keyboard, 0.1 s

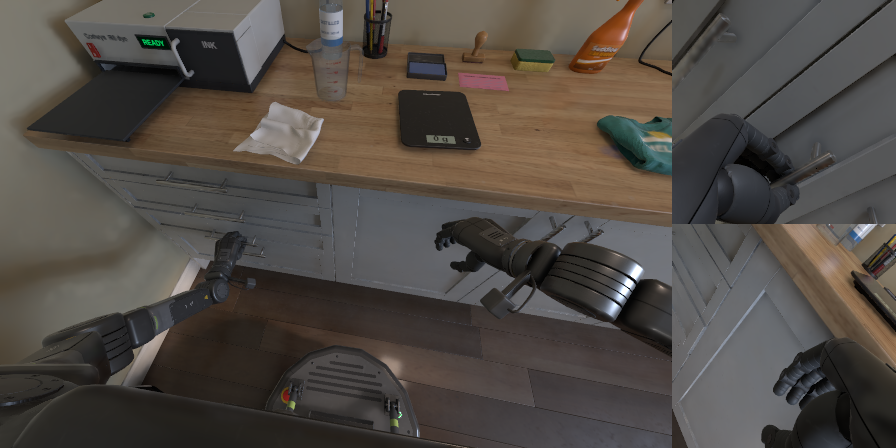R 221 461 224, -7 98 16, -41 -18 90, 28, tips 15 25 125, 21 69 125, 4 69 125, -12 69 122, -28 71 109. L -344 782 427, 1 79 62, -2 62 -79, 1, tips 15 -42 123, 21 -56 126, 3 -61 125, -13 -65 122, -28 -54 109. Base. Head 8 50. Camera 1288, -1 84 55, 100 2 0

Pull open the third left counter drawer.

R> s1 L> a1 s3 x1 B 0 0 0.1
